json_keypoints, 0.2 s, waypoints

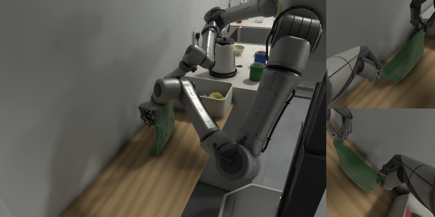R 540 22 200, -3 9 -100, 95 31 0, 0, tips 18 48 132, 24 61 136, 5 57 134, -11 54 132. L 540 239 198, -3 -8 -100, -96 29 0, 0, tips 19 -50 131, 19 -59 135, 5 -59 135, -11 -54 131. Camera 139 1014 818, 35 -77 -54, -92 -38 -6
{"right": {"points": [543.4, 11.8, 319.4, 530.4, 19.0, 199.9, 549.4, 25.2, 199.9], "thumb": [18.4, 48.4, 132.2], "index": [23.8, 61.1, 135.6], "middle": [5.4, 56.8, 133.6], "ring": [-11.2, 54.2, 131.6]}, "left": {"points": [543.7, 249.2, 317.1, 530.7, 242.3, 197.6, 549.8, 236.5, 197.5], "thumb": [18.7, -50.2, 131.3], "index": [19.5, -59.4, 135.1], "middle": [5.4, -59.4, 135.0], "ring": [-11.2, -54.5, 131.5]}}

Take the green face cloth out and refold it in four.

{"right": {"points": [510.7, 10.4, 292.0, 497.5, 17.5, 172.5, 516.5, 23.7, 172.5], "thumb": [21.3, 74.3, 118.2], "index": [21.5, 41.7, 127.3], "middle": [5.5, 50.8, 130.7], "ring": [-11.2, 54.7, 131.6]}, "left": {"points": [508.7, 249.9, 289.6, 496.8, 242.7, 170.0, 515.9, 236.9, 170.1], "thumb": [20.7, -72.8, 119.1], "index": [21.1, -41.1, 126.5], "middle": [5.4, -50.3, 131.0], "ring": [-11.2, -54.7, 131.5]}}
